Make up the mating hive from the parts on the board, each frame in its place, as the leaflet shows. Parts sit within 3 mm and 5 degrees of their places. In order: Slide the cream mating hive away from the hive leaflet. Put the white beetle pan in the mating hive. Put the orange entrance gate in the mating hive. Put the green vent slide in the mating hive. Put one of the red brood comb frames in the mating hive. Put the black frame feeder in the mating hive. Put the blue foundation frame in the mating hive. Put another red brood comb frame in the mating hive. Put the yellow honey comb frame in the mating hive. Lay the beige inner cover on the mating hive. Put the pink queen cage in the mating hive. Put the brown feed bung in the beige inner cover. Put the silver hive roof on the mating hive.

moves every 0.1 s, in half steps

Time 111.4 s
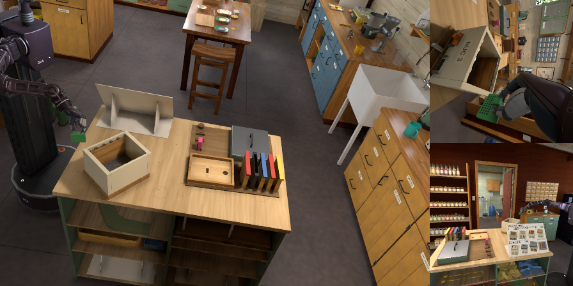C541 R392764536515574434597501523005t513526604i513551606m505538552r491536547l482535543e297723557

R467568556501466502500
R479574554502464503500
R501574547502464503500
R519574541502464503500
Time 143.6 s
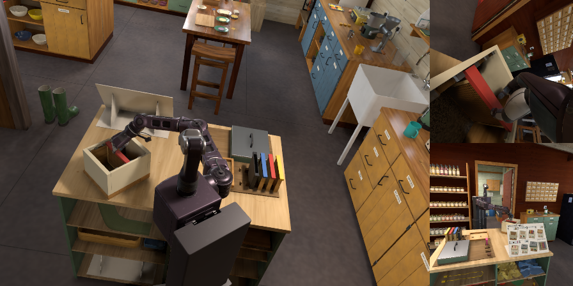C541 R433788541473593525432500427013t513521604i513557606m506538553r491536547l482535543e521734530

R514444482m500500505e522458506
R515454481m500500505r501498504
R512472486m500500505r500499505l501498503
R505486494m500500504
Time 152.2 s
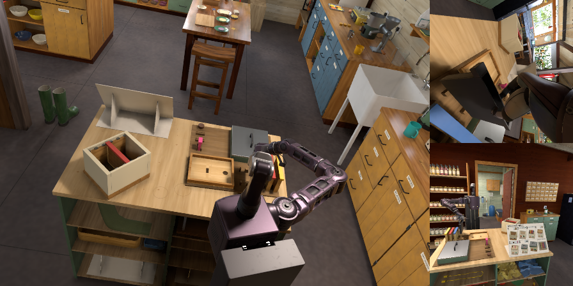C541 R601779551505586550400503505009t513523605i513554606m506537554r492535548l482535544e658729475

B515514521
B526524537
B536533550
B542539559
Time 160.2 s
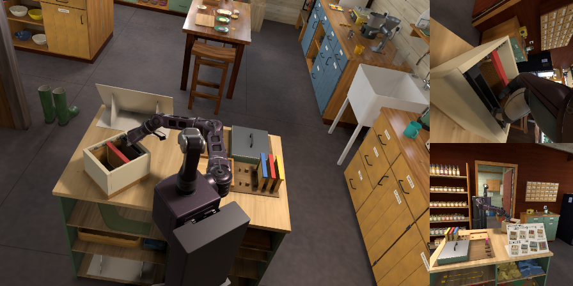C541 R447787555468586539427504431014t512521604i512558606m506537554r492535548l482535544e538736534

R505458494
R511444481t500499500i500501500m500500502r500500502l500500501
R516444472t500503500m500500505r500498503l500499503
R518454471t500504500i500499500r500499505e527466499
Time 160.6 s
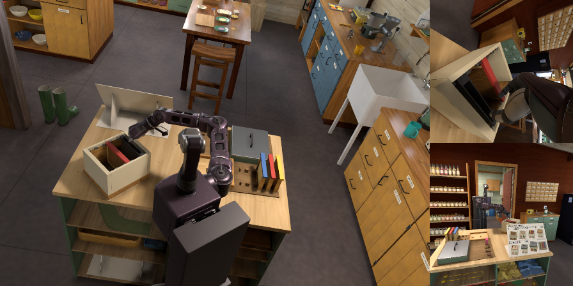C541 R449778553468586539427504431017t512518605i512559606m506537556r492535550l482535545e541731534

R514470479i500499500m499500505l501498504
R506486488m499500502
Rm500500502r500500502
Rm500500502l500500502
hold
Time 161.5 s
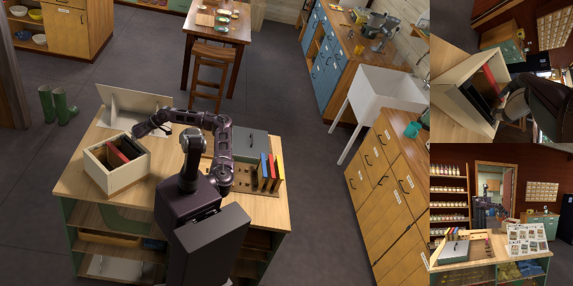C541 R456774551469586540426504433014t512521605i513558606m505536562r492534555l482533550e548727534

B473472475
B465464468
B460459463
B456455459
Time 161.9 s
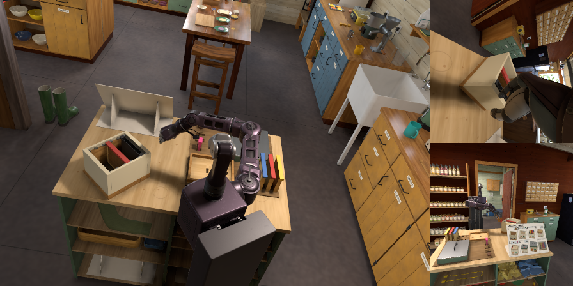C541 R491774553472586542420504440014t512521605i513558606m505536562r492534555l482533550e577727528

B453453457
B451452456
B451451455
B454453457
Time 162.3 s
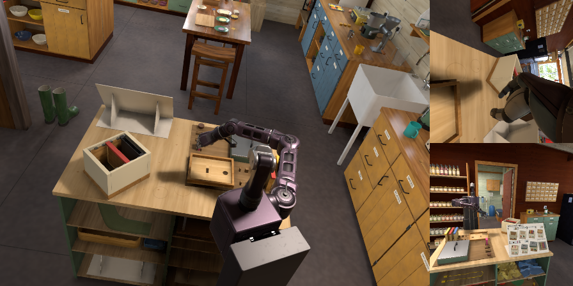C541 R530774551477586545414504449014t512521605i513558606m505536562r492534555l482533550e617727514

B458458461
B463462466
B470469472
B477477479
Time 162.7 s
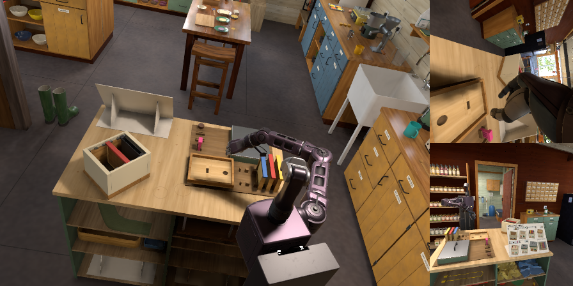C541 R569774544482586547409504459014t512521605i513558606m505536562r492534555l482533550e648727500

B485485486
B494493494
R492502503499500498500
hold
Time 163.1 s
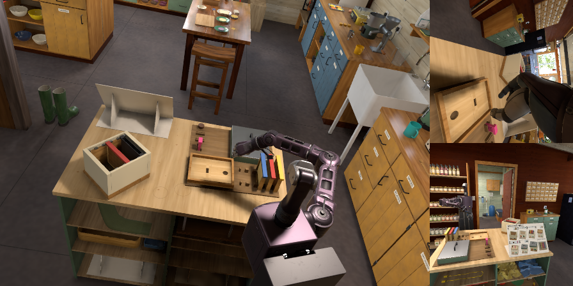C541 R574774543483586547408504460014t512521605i513558606m505536562r492534555l482533550e655727496

hold
hold
hold
hold
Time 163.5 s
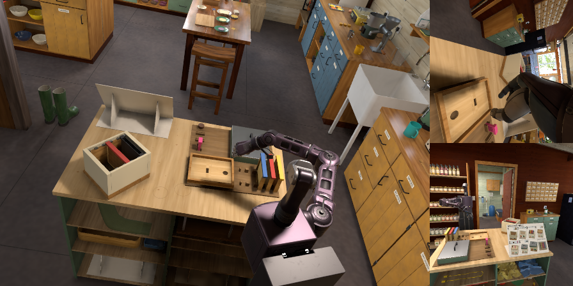C541 R574774543483586547408504460014t512521605i513558606m505536562r492534555l482533550e655727496

hold
hold
hold
R499498496
R507502499500502500500t500498500i500502500
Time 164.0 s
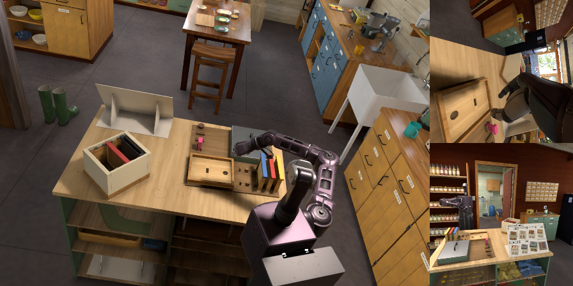C541 R574774543483587547408504460014t512521605i513558606m505536562r492534555l482533550e655727496

R523508507498508501500
R547516514494514502500
R566522520492518503500
R580528524492522503500
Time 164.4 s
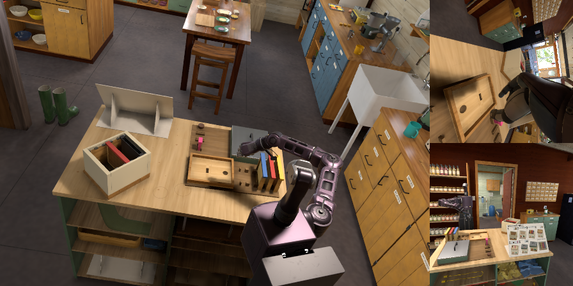C541 R580776545486588546406502466017t512519605i513560606m505537562r492534555l482533550e660730494

R585532525492524503500e543514477
R586532526490526503500
R586530529490526503500
R585530528491526502500
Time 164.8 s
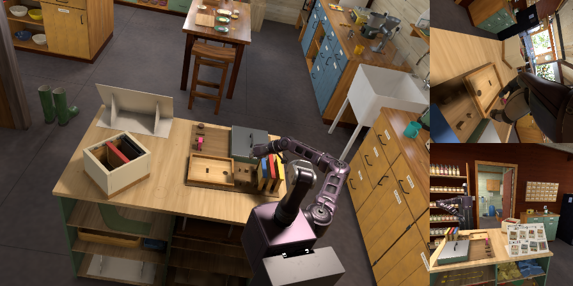C541 R600784552491591542401497485017t512519605i513560606m505537562r492534555l482533550e668733490

R580530524492524503500
R569524520494520502500
R554518517494514502500
R530510509497508500500
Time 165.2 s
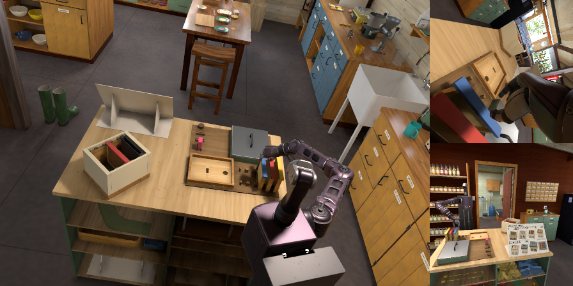C541 R614789557495592538400495498017t512519605i513560606m505537562r492534555l482533550e672737487

R512504503500504500500
hold
hold
hold
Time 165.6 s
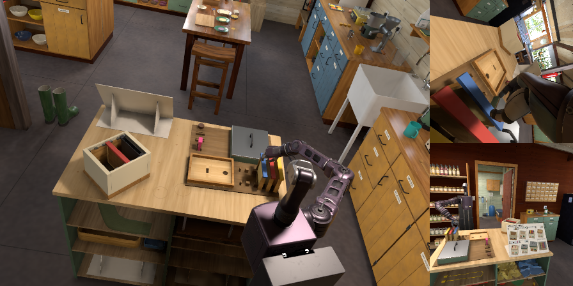C541 R617790558496593538400495501017t512519605i513560606m505537562r492534555l482533550e672737486

R497514502e494500505
R495528506500502500500
R493536508
R495534504
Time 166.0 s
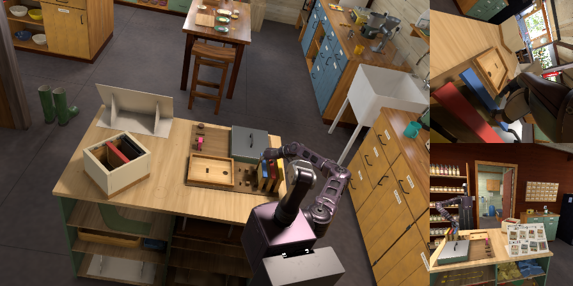C541 R616796559496593538400495502017t512519605i513560606m505537562r492534555l482533550e670739488

R498530501
R499526498
R498514497
R498504497
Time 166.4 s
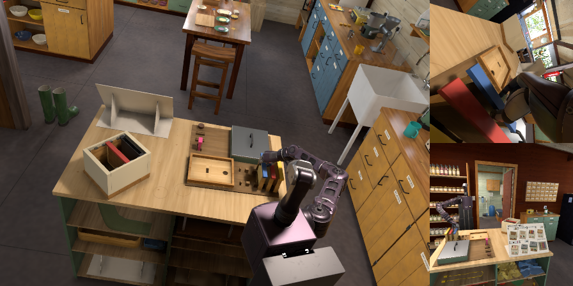C541 R616800559496593537400495502017t512519605i513560606m505537562r492534555l482533550e669742488

hold
Rt500506500i500494500
hold
Rt500506500i500494500
Rt500505500i500494500
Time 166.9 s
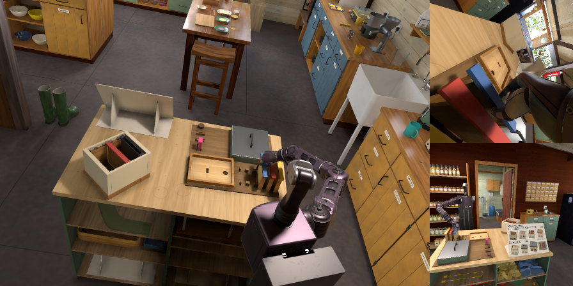C541 R616800559496593538400495502010t512523605i513556606m505537562r492534555l482533550e669742488

Rt501504499i501495499
Rt501508497i501491497m500500498r500500498l500500498
Rm500500497l501500498
Rt500511497i501490497r500500497
Rm500500497l501500498
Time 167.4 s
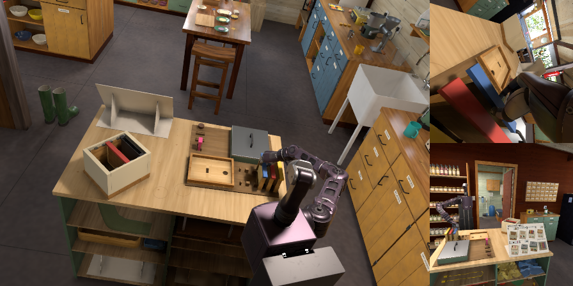C541 R616800559496593538400495502009t513524604i513554605m505537560r492534553l483533548e669742488

Rt500510498m500500497r500500498l500500498
hold
Rt501510498m500500497r500500498l500500498
hold
hold
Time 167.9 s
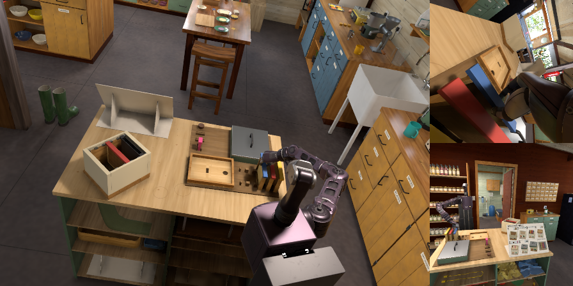C541 R616800559496593538400495502009t512524605i513554605m505537556r492534551l482533546e669742488

R499496498m500501498r500501498l500501499
hold
hold
hold
R498478497
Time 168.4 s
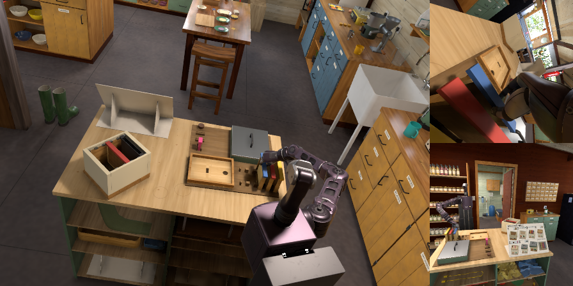C541 R616800560496593538400495502009t512524605i513554605m505538554r492535549l482534545e669742488

R498456497r499501499l500501499
R498432497
R498418497
R498400497e510450497
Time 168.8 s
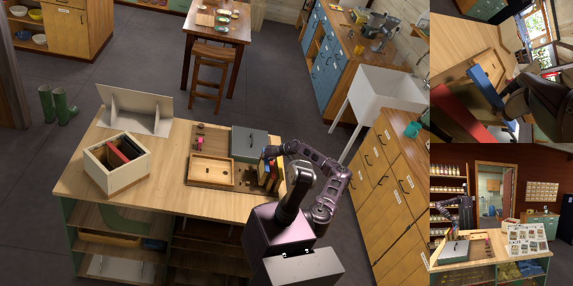C541 R616791560496593538400495502009t512524605i513554605m505538554r491535548l482535544e671736487

R498394497
R498392497
R499400498
R499420498
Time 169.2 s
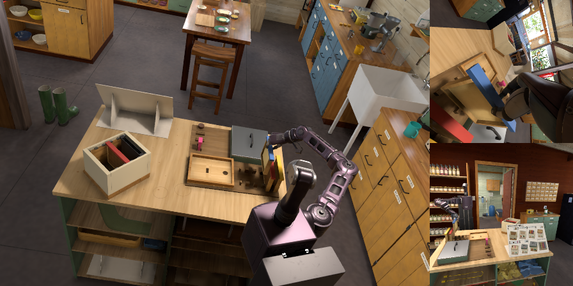C541 R616767560496592538400495502009t512524605i513554605m505538554r491535548l482535544e672727487

R498444497
R498470497
hold
R498496497
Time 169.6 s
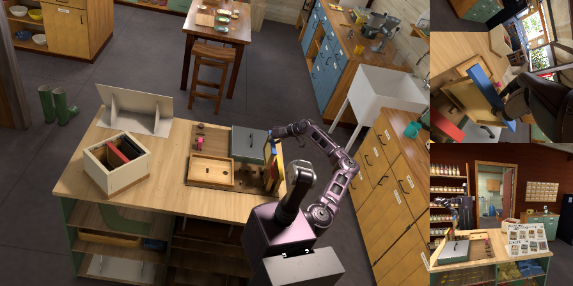C541 R616760560496593538400495502009t512524605i513554605m505538554r491535548l482535544e672724487

hold
hold
B502502502
B507508507
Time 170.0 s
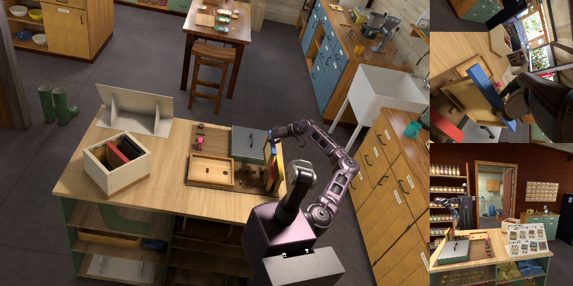C541 R616760559496593538400495502009t512524605i513554605m505538554r491535548l482535544e671724487

B515517515
B523526523
B530534530
B536541536
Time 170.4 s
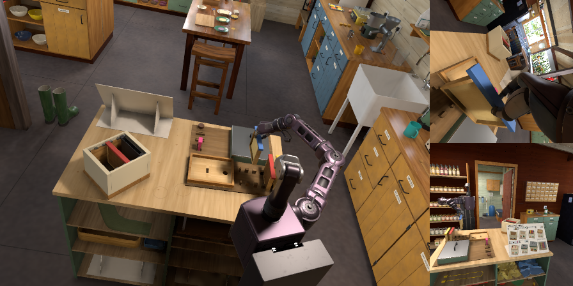C541 R594760566494593537400495496009t512524605i513554605m505538554r491535548l482535544e654724497

B541547540
B543550543
B545553546
B545553547
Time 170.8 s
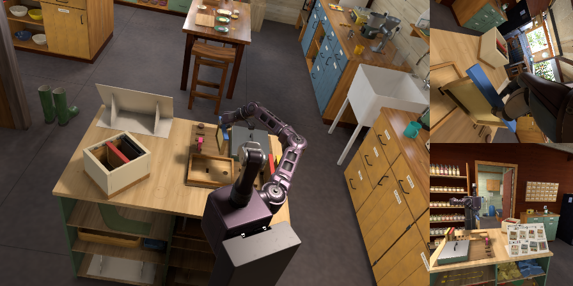C541 R555760575490593536401495485009t512524605i513554605m505538554r491535548l482535544e617724515

B543550544
B540547541
B537543537
B531536532
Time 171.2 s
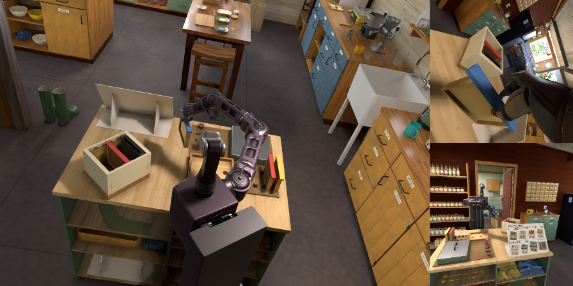C541 R508760580486593535404495473009t512524605i513554605m505538554r491535548l482535544e579724527

B525528525
B517519517
B509510509
hold
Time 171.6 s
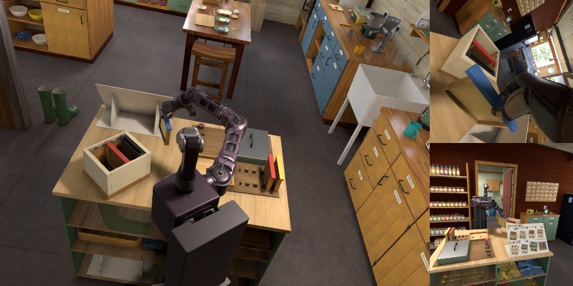C541 R483760580483593534406495467009t512524605i513554605m505538554r491535548l482535544e562724532

hold
hold
hold
hold
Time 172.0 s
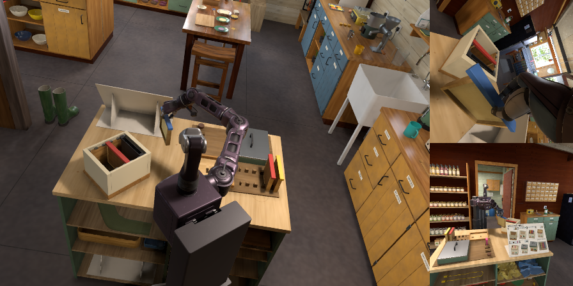C541 R484760580483593534406495467009t512524605i513554605m505538554r491535548l482535544e561724532

hold
hold
hold
hold
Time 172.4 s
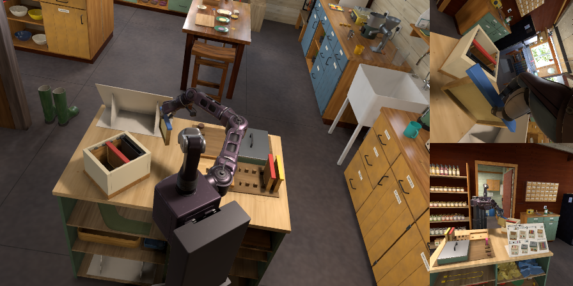C541 R484760580483593534406495467009t512524605i513554605m505538554r491535548l482535544e561724532

hold
R496474495
R493450491500498500500
R473432475500494500500
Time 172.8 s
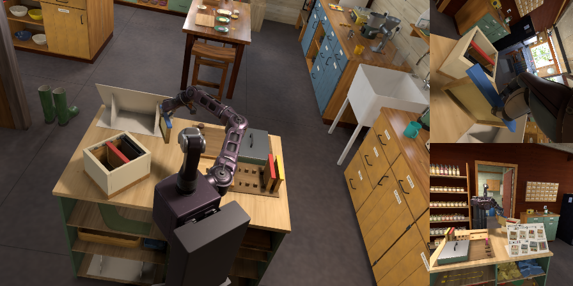C541 R483756580483593534406495466009t512524605i513554605m505538554r491535548l482535544e561723532

R451434457502490499500
R428458440502486499500
R415488430500484500500e459484506
R408508424500482500500e456492506
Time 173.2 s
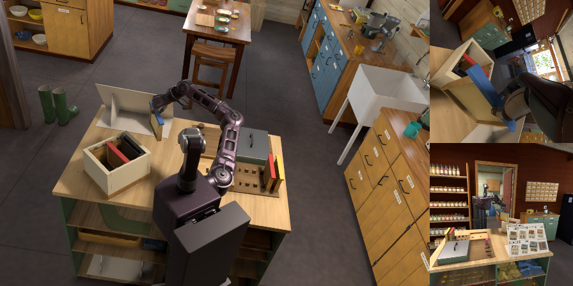C541 R472747571481593533409496459009t512524605i513554605m505538554r491535548l482535544e554718533

R409512426500480500500e451496505
R410512423500480500500e445498505
R408514424500482500500e437500504
R409514426501482502500e433500502
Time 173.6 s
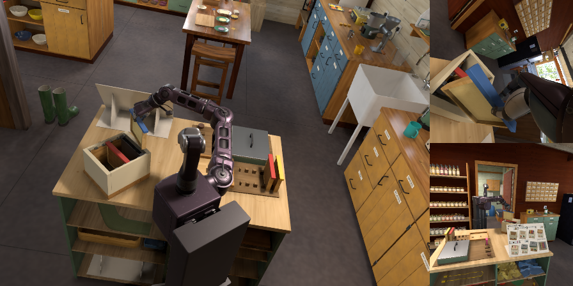C541 R452750554477593530416496447009t512524605i513554605m505538554r491535548l482535544e542717533

R408514424501480502500
R410512423500480500500
R411512425500482500500
R414512428500482500500e419502484
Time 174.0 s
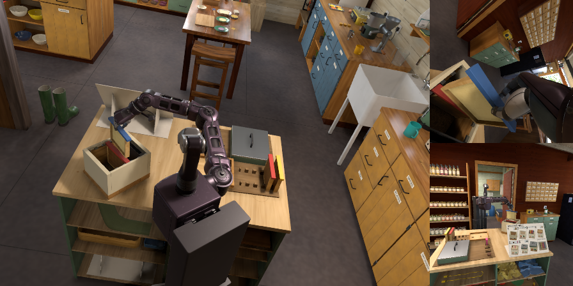C541 R434753539473593526423496436009t512524605i513554605m505538554r491535548l482535544e526718532

R419512431503484500500
R433508443503486500500
R451506457501490502500
R474502477
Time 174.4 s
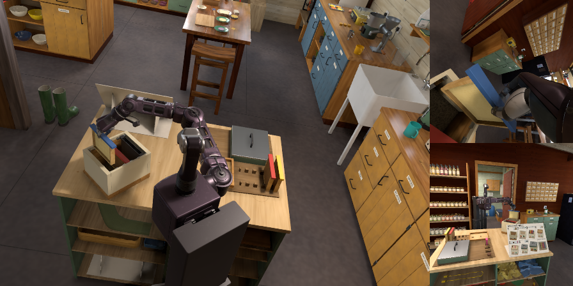C541 R420755528471592524430497428009t512524605i513554605m505538554r491535548l482535544e513719528

hold
hold
hold
hold
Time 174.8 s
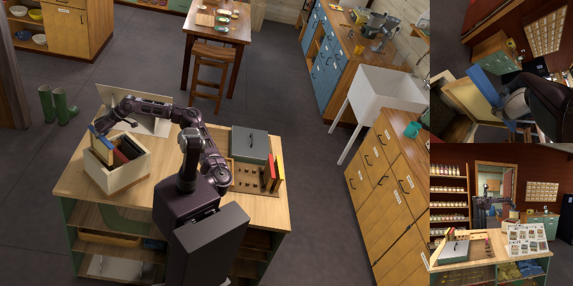C541 R419755527470592524431496428009t512524605i513554605m505538554r491535548l482535544e512719528

hold
hold
R500500497
Rt500510497
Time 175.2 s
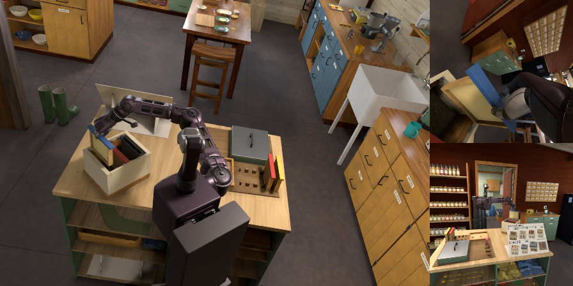C541 R419756527470592524431496428009t512524605i513554605m505538554r491535548l482535544e512719528

hold
R499498496
hold
hold
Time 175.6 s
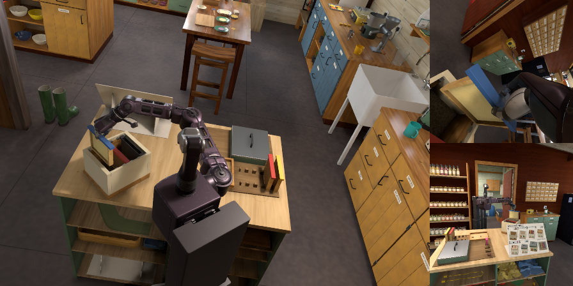C541 R419756527470592524431496428009t512524605i513554605m505538554r491535548l482535544e512719528

R502520496
R503544498497500500500
R503570498496500501500e508540507
R502586499497500502500e502546506
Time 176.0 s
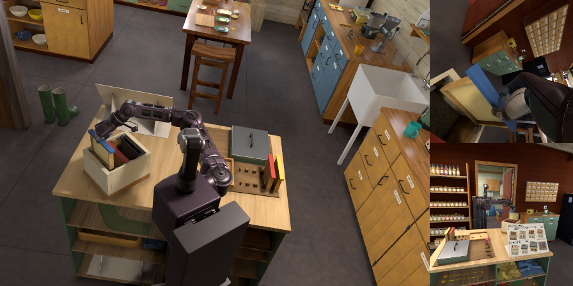C541 R419764527470593523431495428009t512524605i513554605m505538554r491535548l482535544e512724529

R500596497497500502500e504552505
R500594497
R500572497500500503500
R499552496500500503500
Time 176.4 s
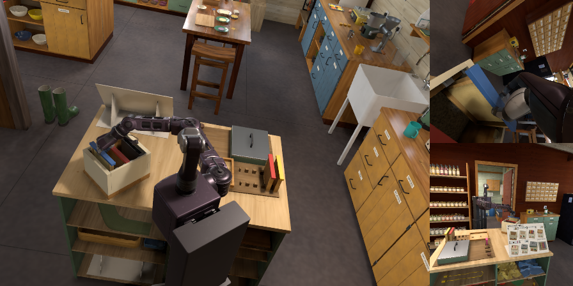C541 R419782527469593521431493428009t512524605i513554605m505538554r491535548l482535544e513734529

R500526497
hold
R500498497
hold
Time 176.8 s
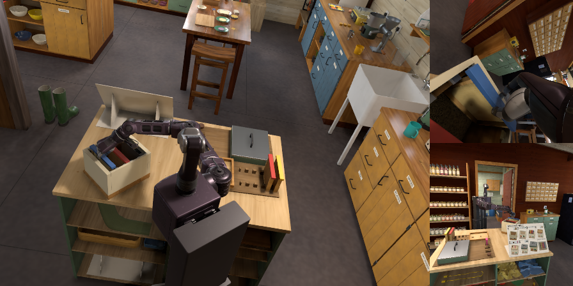C541 R419785527468592521431492428009t512524605i513554605m505538554r491535548l482535544e513737529

hold
R499504496
R499508496
R499512496
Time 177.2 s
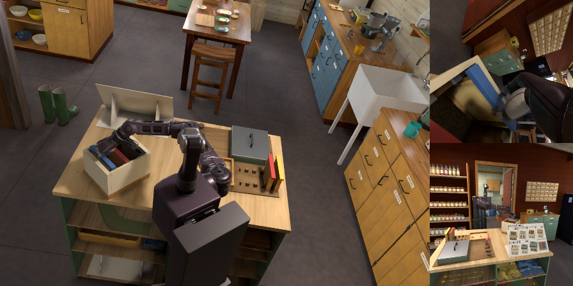C541 R419786527468592521431492428009t512524605i513554605m505538554r491535548l482535544e513738529

R500510497
R500506497
hold
hold
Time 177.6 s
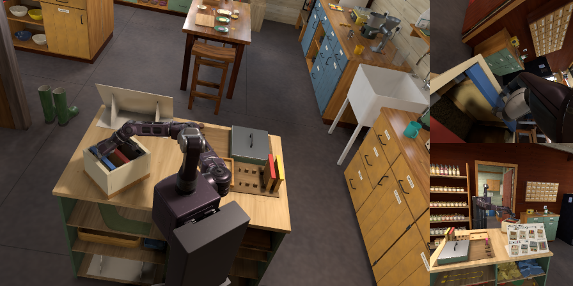C541 R419788527468592521431492428009t512524605i513554605m505538554r491535548l482535544e513739529

Rt500508498i501493498
Rt500503500i500498500
Rt500499500i500501500
Rt500497500i500503500
Rt500497500
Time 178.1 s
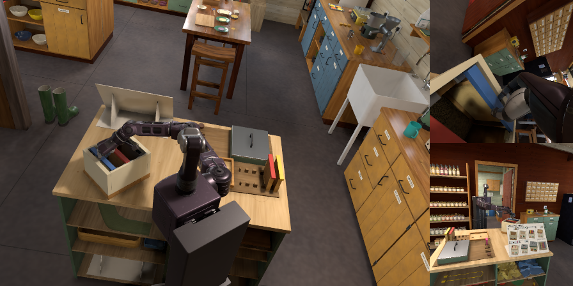C541 R419788527468592521431492428012t512522605i513555606m505538554r491535548l482535544e513739529

Ri500503500
Rt500499500
Ri500503500
R498498497
R499484496
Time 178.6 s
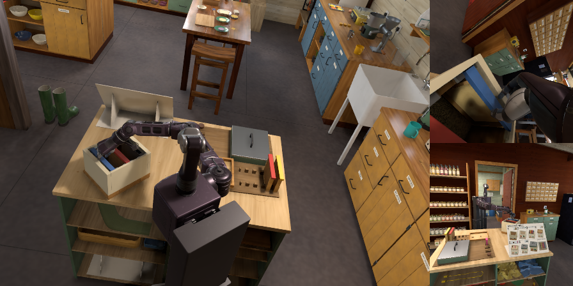C541 R419788527468592521431492428014t512520605i513556605m505538554r491535548l482535544e513739529

R501466494i499504501
R508450491i500502501m500500502r500500501l500500501
R516444488499500498500t501500500i500499500m500499504r500499504e519462508
R519450485m500500505r500499503l501498503e519462508
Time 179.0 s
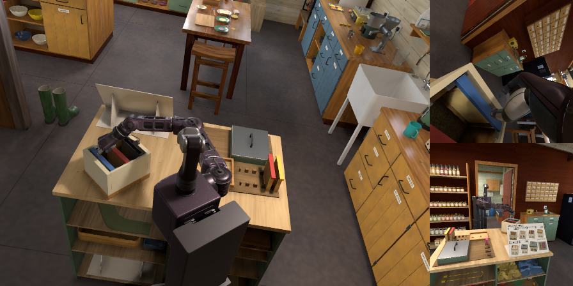C541 R421778526468592521431492428015t512521605i513559606m505537557r491535550l482535545e515733530

R517462486m500500503l500499503e519470505
R510478490m500500502r500500502
Rm500500502l500500501
Rl500500501
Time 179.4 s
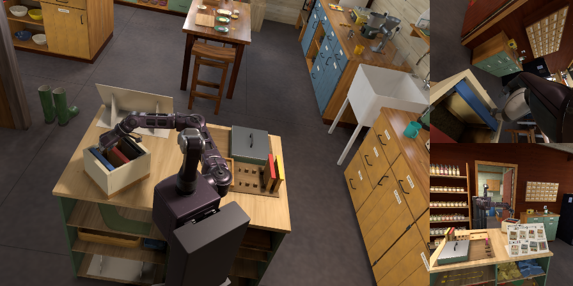C541 R423774524468593520431492428015t513521605i513558606m506537560r491534553l482534548e517729531

Rm500500502r500500502l500500501
Rl500500501
Rr500500502l501500501 B498498498
Rm500500501 B493492493
B485484486
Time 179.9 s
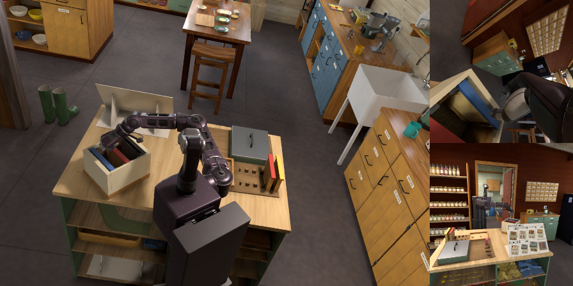C541 R426774525469593521430493429014t513521605i513558606m506537561r491534555l482534549e520729531

Rm500500501r500499501l500500501 B476475478
B469467471
B462460465
Rl500499501 B458456461
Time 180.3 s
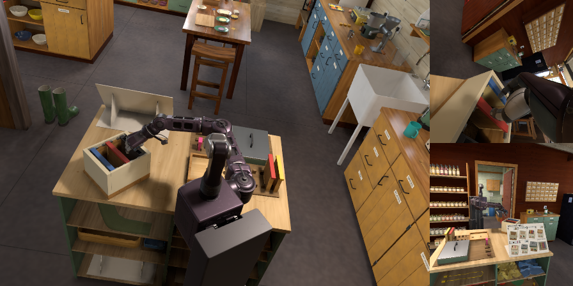C541 R456774530471593523424492435014t513521605i513558606m506537562r491533556l482533550e546729528

B454453457
B452451455
B451450455
B453452457
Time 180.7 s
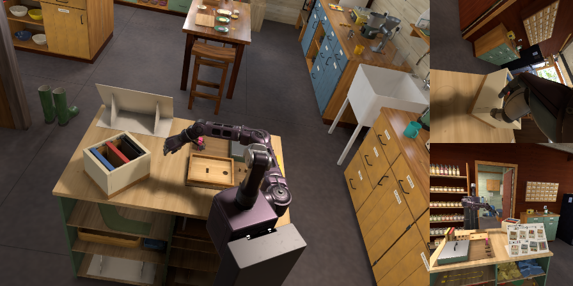C541 R499774532474593527416492446014t513521605i513558606m506537562r491533556l482533551e586729519

B456455459
B461460464
B467465469
B474473476
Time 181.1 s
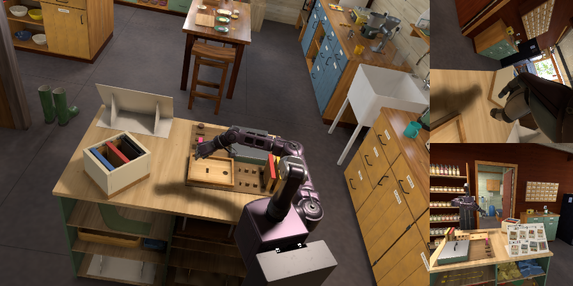C541 R529774530476593529412492453014t513521605i513558606m506537562r491533556l482533551e620729507

B482481482
B490489490
hold
hold
